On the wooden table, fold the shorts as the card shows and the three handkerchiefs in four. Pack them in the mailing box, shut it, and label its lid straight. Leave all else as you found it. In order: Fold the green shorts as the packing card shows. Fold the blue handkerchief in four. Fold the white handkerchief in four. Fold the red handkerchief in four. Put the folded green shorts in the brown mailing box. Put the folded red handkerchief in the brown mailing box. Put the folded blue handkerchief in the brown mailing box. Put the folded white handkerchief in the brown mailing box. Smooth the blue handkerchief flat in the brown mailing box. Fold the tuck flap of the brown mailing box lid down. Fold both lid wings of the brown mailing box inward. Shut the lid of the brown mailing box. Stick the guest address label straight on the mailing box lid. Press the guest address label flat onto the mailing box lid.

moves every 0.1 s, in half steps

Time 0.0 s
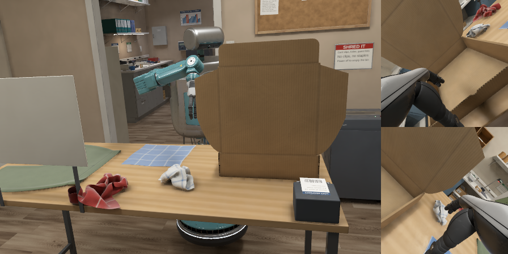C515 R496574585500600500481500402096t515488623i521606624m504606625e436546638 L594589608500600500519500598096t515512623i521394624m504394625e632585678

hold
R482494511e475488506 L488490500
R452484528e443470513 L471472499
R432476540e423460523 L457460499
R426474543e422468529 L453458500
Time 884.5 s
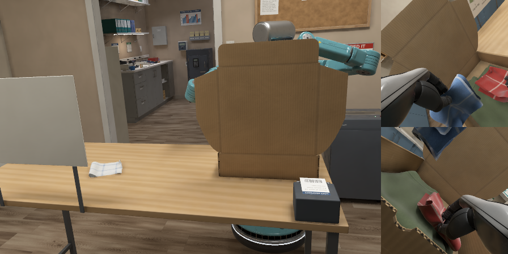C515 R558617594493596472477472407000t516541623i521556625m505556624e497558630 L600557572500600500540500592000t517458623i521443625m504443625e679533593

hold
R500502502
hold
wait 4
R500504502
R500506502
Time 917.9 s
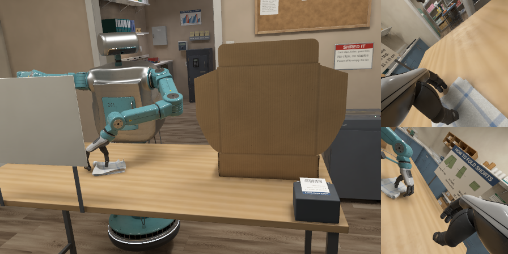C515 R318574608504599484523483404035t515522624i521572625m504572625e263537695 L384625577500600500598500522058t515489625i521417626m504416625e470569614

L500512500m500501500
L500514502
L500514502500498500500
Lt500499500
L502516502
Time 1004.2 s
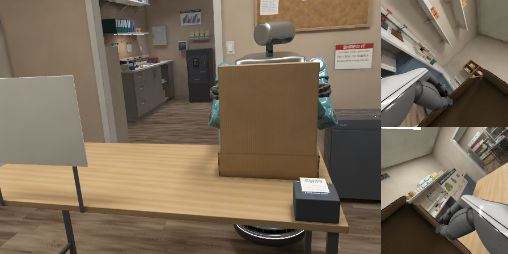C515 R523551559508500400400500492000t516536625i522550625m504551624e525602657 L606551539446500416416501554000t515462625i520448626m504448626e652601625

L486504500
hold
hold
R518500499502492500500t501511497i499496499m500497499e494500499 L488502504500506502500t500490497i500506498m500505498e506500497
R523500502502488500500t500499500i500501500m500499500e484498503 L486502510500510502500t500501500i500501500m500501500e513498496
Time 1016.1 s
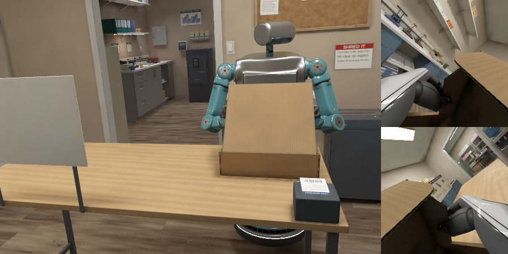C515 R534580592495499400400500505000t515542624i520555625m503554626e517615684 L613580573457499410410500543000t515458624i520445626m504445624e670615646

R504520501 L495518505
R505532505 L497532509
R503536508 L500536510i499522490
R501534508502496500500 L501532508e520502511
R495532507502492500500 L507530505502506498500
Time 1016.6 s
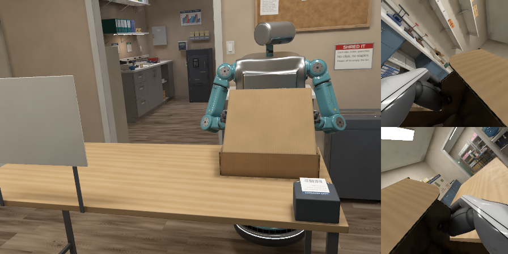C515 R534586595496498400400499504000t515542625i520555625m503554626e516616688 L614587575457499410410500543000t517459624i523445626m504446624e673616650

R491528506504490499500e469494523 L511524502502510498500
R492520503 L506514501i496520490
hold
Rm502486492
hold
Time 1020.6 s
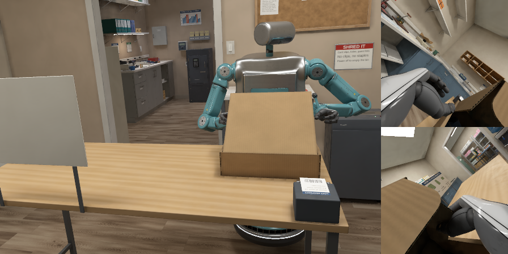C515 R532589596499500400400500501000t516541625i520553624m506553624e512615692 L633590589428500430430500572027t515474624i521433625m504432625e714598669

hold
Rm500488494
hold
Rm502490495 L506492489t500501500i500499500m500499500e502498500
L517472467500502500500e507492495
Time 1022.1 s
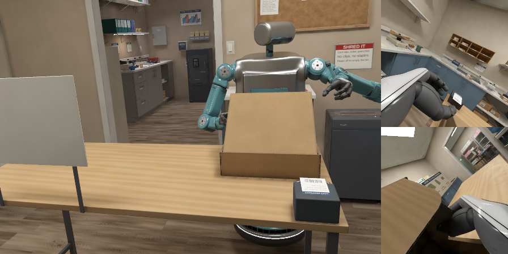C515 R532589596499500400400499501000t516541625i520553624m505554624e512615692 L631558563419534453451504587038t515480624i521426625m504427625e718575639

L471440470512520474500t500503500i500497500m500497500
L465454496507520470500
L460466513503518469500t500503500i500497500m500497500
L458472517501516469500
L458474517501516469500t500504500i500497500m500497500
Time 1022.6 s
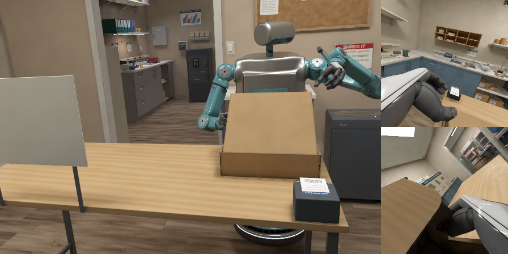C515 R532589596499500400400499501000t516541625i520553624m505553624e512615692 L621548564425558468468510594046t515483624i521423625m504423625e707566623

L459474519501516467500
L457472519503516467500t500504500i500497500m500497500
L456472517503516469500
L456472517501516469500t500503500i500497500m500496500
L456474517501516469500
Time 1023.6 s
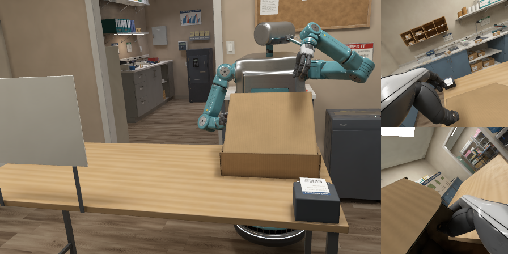C515 R532589596500500400400499500000t516541625i520553624m505553624e512615692 L600540577465593489505514599062t515491624i521415625m504414625e679542605

L472528549509514468500e482444501
L470528550509514470500t501503500i500498500m500498500e478442504
L470530550509514470500e472444505
L470530550507514470500t500502500i500497500m500498500e464444506
Re498500498 L470530550507516470500e459444509
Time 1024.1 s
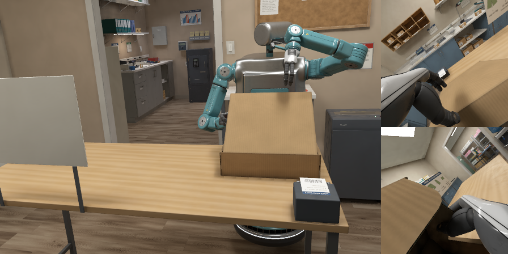C515 R532589596500500400400499500000t516541625i520553624m505553624e512615692 L593548591492600499520503598067t515494624i521412625m504412625e672527606

L474524541508512474500t500501500e465452510
L487512522504506487500
hold
hold
hold
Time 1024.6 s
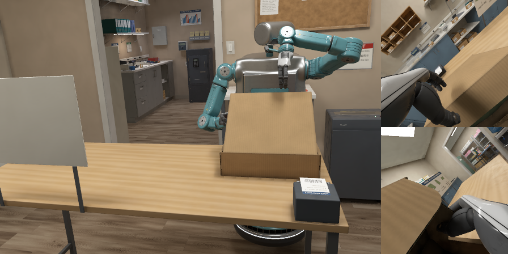C515 R532589596500500400400500500000t516541625i520553624m505553624e512615692 L591550595500600501524499597069t515495624i521411625m504412625e667521607

L497512496
L495524495
L493530493498500500500
L491530495i500501500
L493530495498500500500
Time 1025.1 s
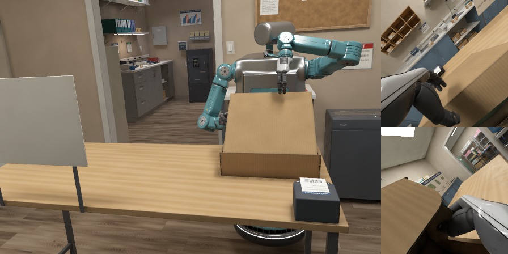C515 R532589596500500400400500500000t516541625i520553624m505553624e512615692 L590557594500600500524500597069t515495624i521411625m504412625e667524606

L493530495498500500500
L493528495
L493526495498500500500
Rm500488494 L495518497
hold
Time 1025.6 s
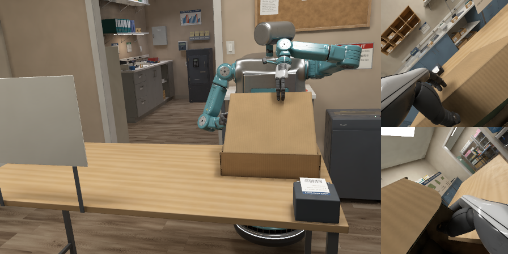C515 R532589596500500400400500500000t516541625i520553624m506554624e512615692 L588563593500600499524501597068t515495624i521412625m504412625e666527605

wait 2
Rt501515494i500493497m499493496
R500500498t500500499i500499500m499500500
Rt500499500i500501500m500501500
Rt500499500i500502500m501502500
Rt500499500i500503500m501502500
Rt500498500i500503500m500503500
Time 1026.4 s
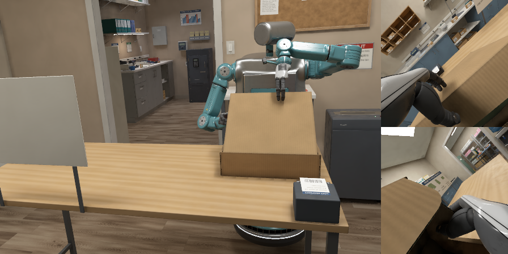C515 R532589595500500400400500500003t516538625i520556625m507556625e512615692 L588563593500600499524501597068t515495624i521412625m504412625e666528605

Rt500490499i500510500m500510500
Rt499489499i500512500m500511500
Rt499491500i501508501m499507501
hold
Rt500499500m498500500
Rm498500500
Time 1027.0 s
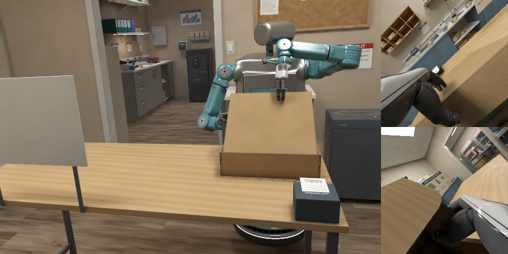C515 R532589595500500400400500500024t515527625i521566626m505566625e512615692 L588563593500600499524501597068t515495624i521412625m504412625e666528605

hold
hold
hold
R503500516500494500500t500499500m500501500
R506500534500488500500i500501500
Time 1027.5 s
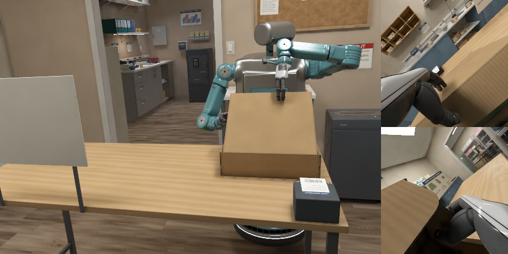C515 R533589598503500400400500497024t515527624i521566626m504567625e511614693 L588563592500600499524501597068t515495624i521412625m504412625e666528605

R507500541500486500500
R508500539500486500500
R508502537500484500500
R506504537500482500500e458480539
R506504537500480500500e454474538
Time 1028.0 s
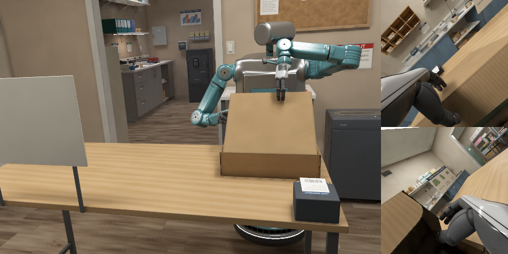C515 R535590607516500401401500484025t515527624i521567626m504567625e502611704 L588563593500600499524501597068t515495624i521412625m504412625e666528605

R504502534500482500500e456472540
R486500527500486500500
R468500517500490500500e458464539
R459500511500494500500e466468542
R457500511500494500500e473468545
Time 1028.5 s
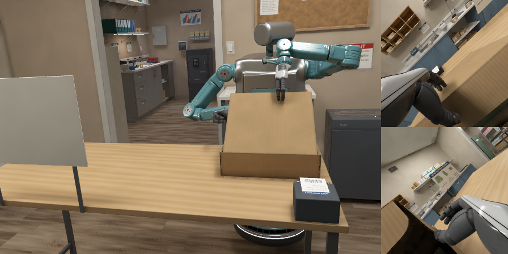C515 R530590614528501404404500472025t515527624i521567626m504567625e491603714 L588563593500600499524501597068t515495624i521412625m504412625e666528605

R458498513498494500500e473464545
R457498511500494500500t500499500i500501500m500501500e474462539
R461486496500496500500e480470524
R463474484500498500500e487482506
R464468478500498500500t500499500i500501500m500501500e490488500
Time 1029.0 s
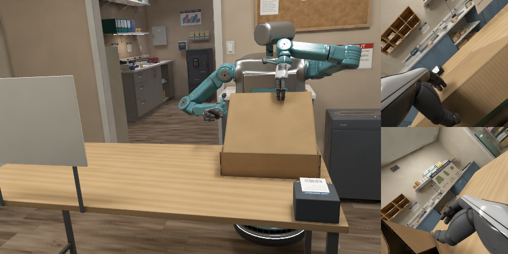C515 R519586613532500405405500468027t515526624i521568626m504568625e485594722 L588563593500600499524501597068t515495624i521412625m504412625e666528605

R466468475500498500500t500498500i500501500m500501500e491490497
R466466475500498500500e491490495
R468468479500498500500t500499500e491490495
R480480487e493494497
Re498500500
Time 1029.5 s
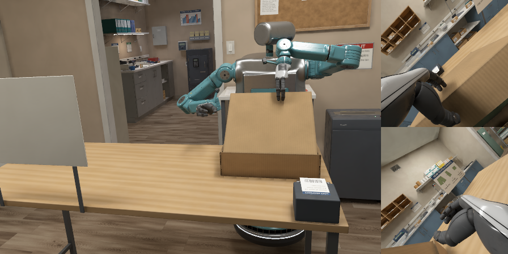C515 R512579608534500406406500466029t515524624i521569626m504569625e483592721 L588563593500600499524501597068t515495624i521412625m504412625e666528605

hold
hold
R500500500
hold
R500502500
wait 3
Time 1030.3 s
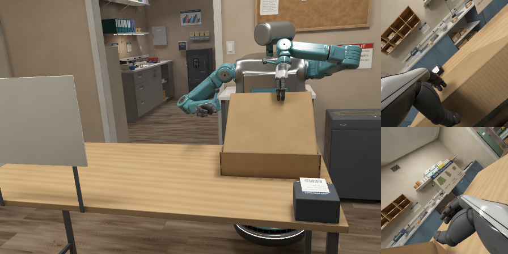C515 R512579608534500406406500466029t515524624i521569626m504569625e483592721 L588563593500600499524501597068t515495624i521412625m504412625e666528605

L500496500504500499500t500499500i500502500m500501500
L500494498508500499500t500492500i500506500m500502500
L499496496t500497500i500503500
L499504496504500499500t500494500i500506500m500505500
L501514504498500500500t500496500m500505500
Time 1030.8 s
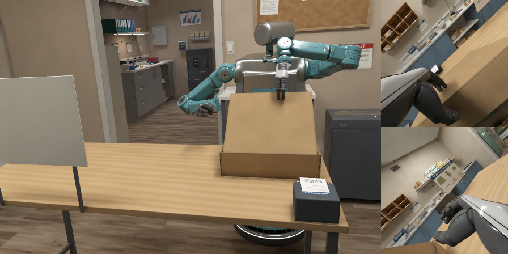C515 R512579608534500406406500466029t515524624i521569626m504569625e483592721 L588562592501600503524497597061t515490624i521416625m504413625e666528605

L504522512492500501500m500505500
L505530519488500502500t500496500i500503500m500501500
L506536521485500505500t500495500i500504500m500501500
L506538521479500506500e502506500
L505540519475500506500t500494500i500505500m501503500e500510498
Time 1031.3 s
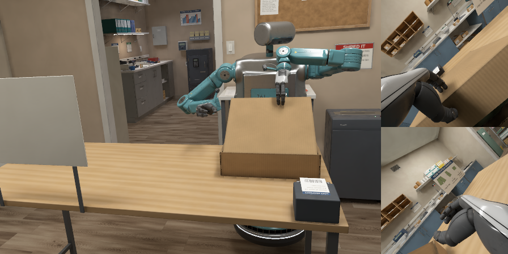C515 R512579608534500406406500466029t515524624i521569626m504569625e483592721 L589570596498599490524510597052t515486624i521420625m504417625e667530604

L505542517471500507500e493518495
R500502498 L505544517469500507500t500494500i500505500m500503500e485520494
L505542515469500507500m500503500e477518496
L502538514471500507500e473506496
L502538510473500507500t500498500i500501500m500501500e465496500
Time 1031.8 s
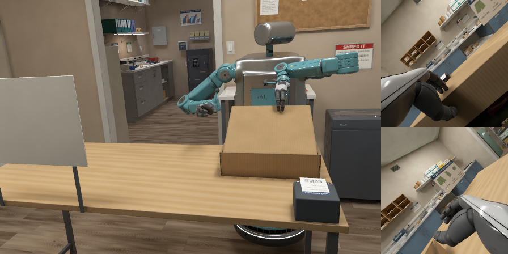C515 R512579608534500406406500466029t515524624i521569626m504569625e483592721 L590580600491593463523538590044t515482625i521425625m504421625e662534603

L501538508475500506500t500499500e460494501
L503530506483500505500t500501500i500499500m500499500e464496504
L503522504490500502500e476496502
L500512500i500499500e484498503
L500506500498498500500
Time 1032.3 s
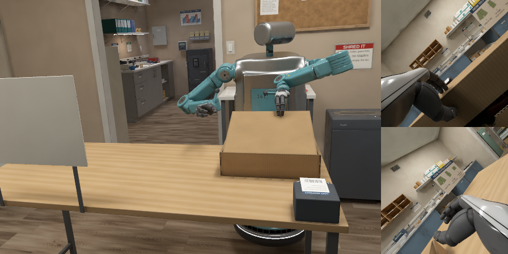C515 R512580608534500406406500466029t515524624i521569626m504569625e483592721 L590587601488586451521551584046t515484625i521424625m504421625e655533603

Li500499500
L500502498500500500500t500500499
hold
hold
hold
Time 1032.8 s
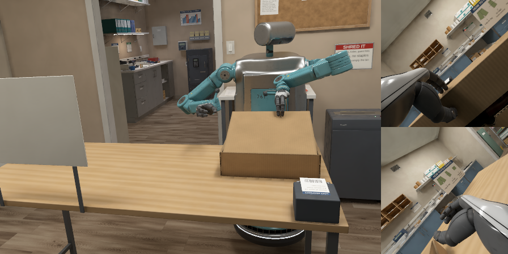C515 R512580608534500406406500466029t515524624i521569626m504569625e483592721 L590587601488586451521551584048t515485624i521423625m504421625e655533603

Lt500500501
hold
hold
L500506500498500500500m500499500
L500514502494500501500
L501520504494500501500
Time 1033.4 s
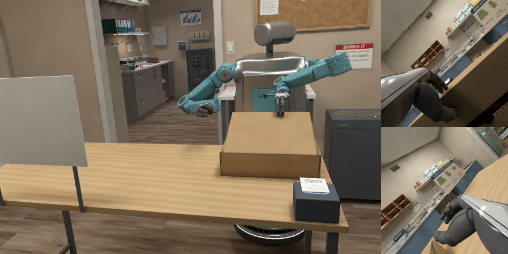C515 R512580608534500406406500466029t515524624i521569626m504569625e483592721 L591588602487585449521553582049t515486625i521423625m504420625e654534603

R500500500 L501522504494500501500
L501522504492500501500
L501520504492500501500
L501520504494500501500e474498504
L500520502494500503500e467482507
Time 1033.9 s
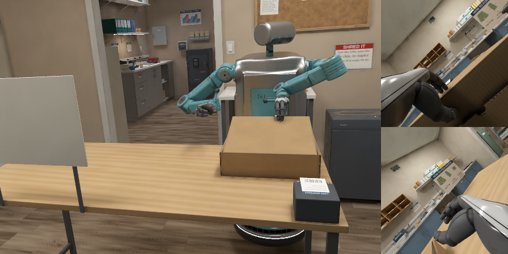C515 R512579608534500406406500466029t515524624i521569626m504569625e483592721 L591593603486581443520558579049t515486625i521423625m504420625e649537603

L500512500e473480508
Le490494504
hold
hold
L500498500513500496500t500499500
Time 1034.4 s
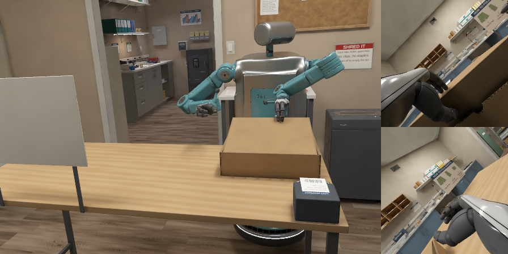C515 R512580608534500406406500466029t515524624i521569626m504569625e483592721 L591594603486581444520558579050t515486625i521422625m504420625e646535604

L500496502529500491500t500499500
L503494504533500491500t500501500i500499500m500499500
L503496506531500493500e537480502
L501498506529500493500t500502500m500499500
L501502506529500493500t500503500i500499500m500498500
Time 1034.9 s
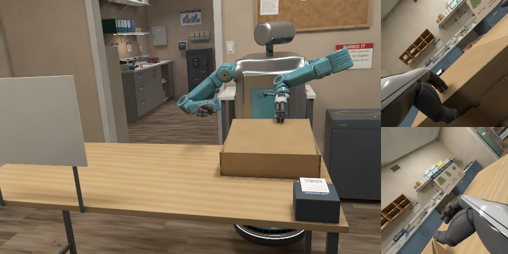C515 R512579608534500406406500466029t515524624i521569626m504569625e483592721 L591594605493595468523532592053t515487625i521420625m504418625e656531604

L500506502525500494500t500507500i500492500m500494500
L500512502520500497500i500491500m500493500
L498516502514500498500m500493500
L500520500512500498500i500498500
L500520500508500497500i500501500
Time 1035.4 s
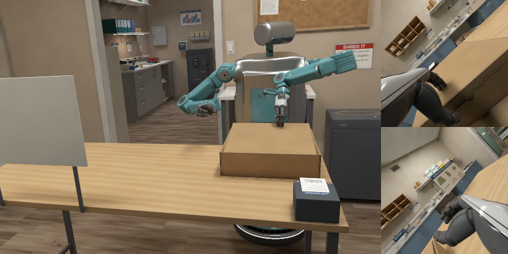C515 R512580608534500406406500466029t515524624i521569626m504569625e483592721 L592598606496598483523517596067t515493625i522412625m504410625e660532603

L502518500506500497500
L500518502506500499500
L500518500m500500501
L500516500m500501501
L500512500m500502501
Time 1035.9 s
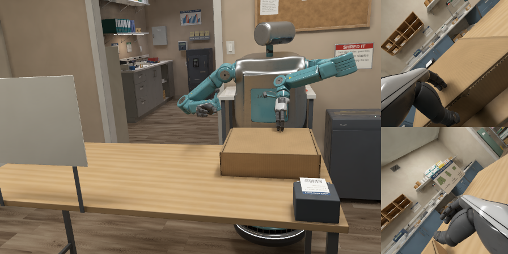C515 R512580608534500406406500466029t515524624i521569626m504569625e483592721 L592602606497599486523514596067t515494625i522413625m504409626e660535603

hold
Lm500502500
L500502500m500502500
hold
Lm500503500
L500502502
L500506502500500500500m500503499e494496501
L500508500498500500500
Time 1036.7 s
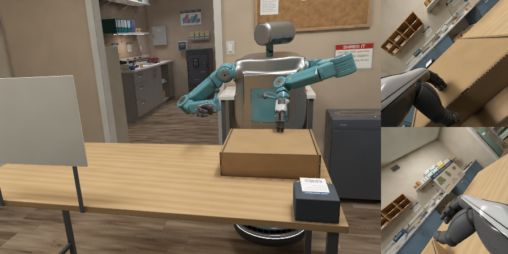C515 R512580608534500406406500466029t515524624i521569626m504569625e483592721 L592603606497599485524515596066t515494625i522413625m504412625e659535603

hold
hold
hold
L500486498t500501500i500501500
L499472494t501495500i499505500m500502500
L499464492498500500500t501485499i499510500m500505500
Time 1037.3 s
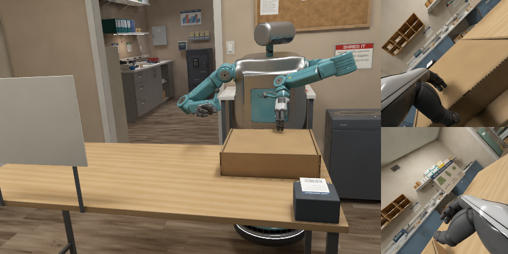C515 R512580608534500406406500466029t515524624i521569626m504569625e483592721 L592601606496599485523516596065t515493625i521414625m504413625e660534603

L499466492t501482499i499511500m500506500
L497466492498500500500t500501500i500501500m500503501
L500466488498500500500t500505500i501498500m500503500
L506466463492500501500e529478505
L514466435488500504500t499500500i500501500m500503500e546480509
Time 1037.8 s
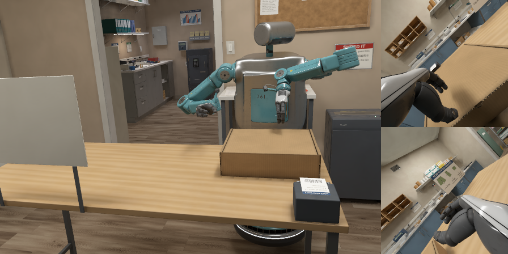C515 R512580608534500406406500466029t515524624i521569626m504569625e483592721 L592591601496598481523519595052t515487624i521420625m504419625e664528604

L516468422487502504500t500497500i500503500m500501500e552484510
L518468422487502504500t500491499i500506499m500502500
L518468422487500504500t500499500i500501500m500501500
L517466420485500505500t500493500i500504500m500503500
L517466420484500503500t500501500i500500501m500502500
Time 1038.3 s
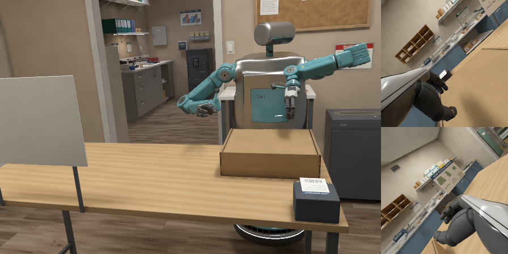C515 R512580608534500406406500466029t515524624i521569626m504569625e483592721 L596583580492595470523531592044t515482624i521424625m504422625e676526607

L518468422486500502500t500497500i500502500m500501500e528494510
L516468422487500504500t500490499i500507499m500504500e528492510
L515468420487500504500t500500501i500501500m500500501
L517480418488502504500t500502500m500502500
L515490417490506504500
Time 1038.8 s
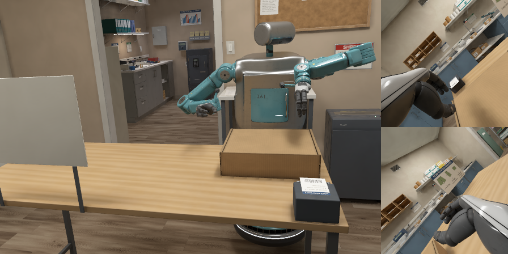C515 R512580608534500406406500466029t515524624i521569626m504569625e483592721 L600575558490591459523542588037t515478625i521427625m504424626e683527609

L514494415492508503500t500503500e514512502
L512494415494508503500e504508499
L512494415494508503500e502512498
L512496415494510503500e495514495
L514494415492510503500e489514492
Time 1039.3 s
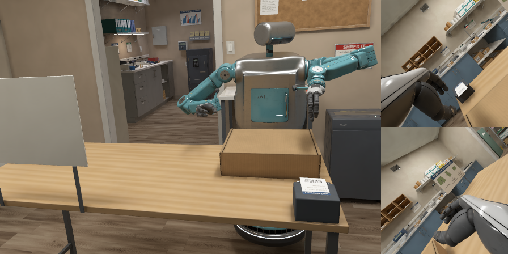C515 R512579608534500406406500466029t515524624i521569626m504569625e483592721 L604573535485588455529547583040t515481624i521426626m504425625e684530608

L511494421492508503500e485510492
L506498450e487506494
Le493502497
L500500500
hold
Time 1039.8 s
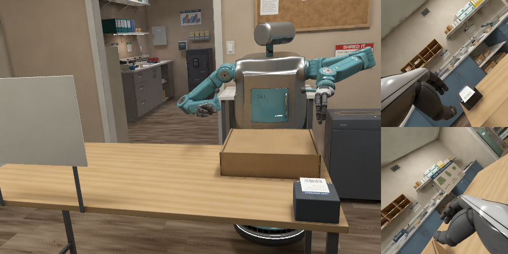C515 R512579608534500406406500466029t515524624i521569626m504569625e483592721 L606572524482587453531550581040t515481624i521426626m504425625e682531607

hold
B504500500
B516500500
B532500500
B544500500
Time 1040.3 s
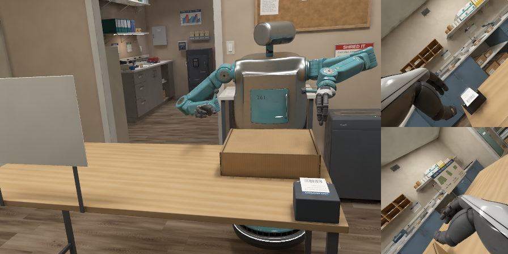C515 R510579599534500406406500466029t515524624i521569626m504569625e481592715 L603572515482586453531550581040t515481624i521426626m504425625e680531601

B549500500
B546500500
B537500500
B522500500
hold
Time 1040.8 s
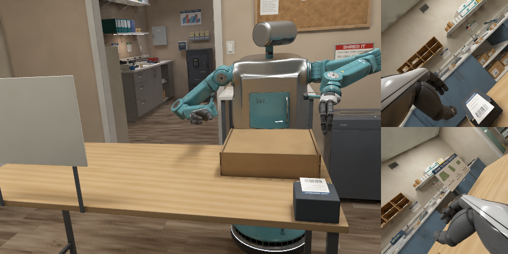C515 R505580579534500406406500466029t515524624i521569626m504569625e476592693 L598573495482587454531550581040t515481624i521426626m504425625e675531579

hold
hold
hold
hold
hold
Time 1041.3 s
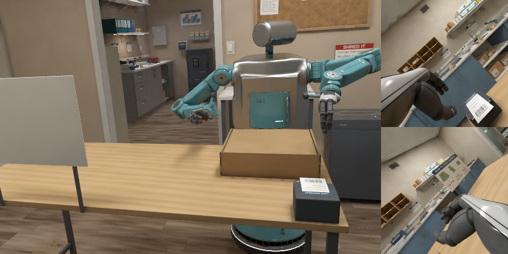C515 R505580580534500406406500466029t515524624i521569626m504569625e476592694 L599572496482586453531550581040t515481624i521426626m504425625e675531580

hold
hold
L489524496498496500500t500499500i500501500m500501500
L478548491494494501500t500496499i500503499
L472562488494492501500t501489498i500508498m500503499
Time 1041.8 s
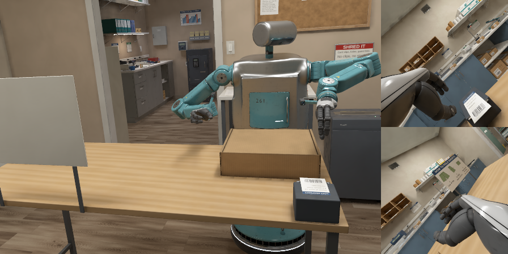C515 R505580580534500406406500466029t515524624i521569626m504569625e476592694 L596579495483585451529552580037t515479624i521428625m504426625e672535578

L472562488494492503500t500496500i500503500m500504500
L472558490492492503500t500496500i500502500m500502500e464544488
L474560492492492501500t499503501i500498501
L474560490492492501500t500501500i500500501
L476558490494492501500t500493499i500505500m500502500
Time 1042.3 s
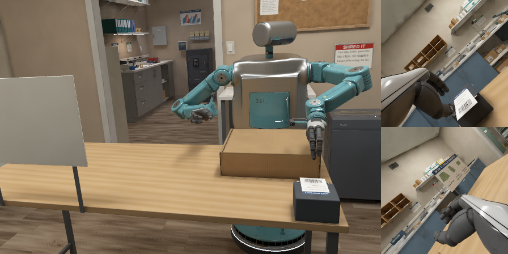C515 R505580580534500406406500466029t515524624i521569626m504569625e476592694 L589593492485582445522557579031t515475624i521430625m504429625e663548575

L482546491496494501500t500499500i500502500m500501500
L493534493496498501500t500497500i500503499
L499526494t500503501i500498500m500502500
L499526494e490512502
L497528492
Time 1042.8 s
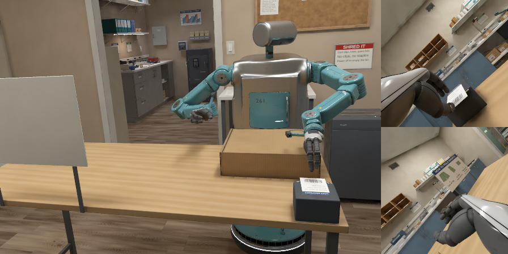C515 R505579580534500406406500466029t515524624i521569626m504569625e476592694 L587603490486581443520559578027t515474624i521432625m504432625e657555575

L497528492498500500500
L501526494t500501500
L499524494
L499516496
hold
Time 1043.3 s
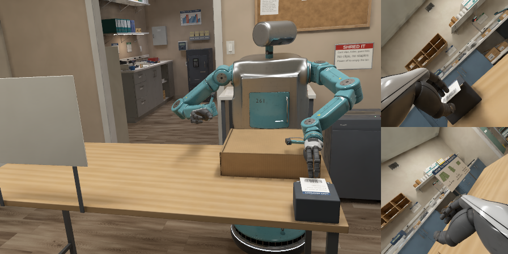C515 R505580580534500406406500466029t515524624i521569626m504569625e476592694 L587609488485580442520560578028t515475624i521432625m504432625e655559575

L500500500
hold
hold
L499502492
L496504487
L493506485
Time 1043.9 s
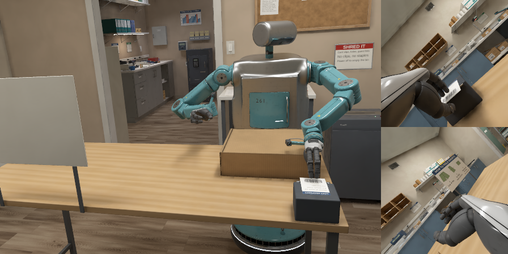C515 R505580580534500406406500466029t515524624i521569626m504569625e476592694 L586609487486580442520560578028t515475624i521432625m504432625e653560575

L493506485
L495504483
L495502481
L495502481
L495502483
